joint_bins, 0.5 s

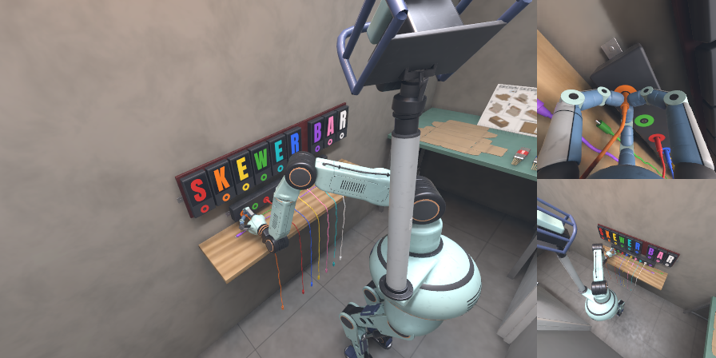R joints -40 63 99 42 -82 48, 574 305 866, 100 -4 -5, 0 -86 50, 6, tips 0 -13 131, 9 5 132, -9 6 132. Torso joints 271. Base. Camera -244 711 1661, 68 -47 -56, -62 -78 -10

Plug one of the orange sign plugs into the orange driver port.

128 128 128 128 128 128 17 128 108 144 152 141 156 103 142 156 128 128 128 128
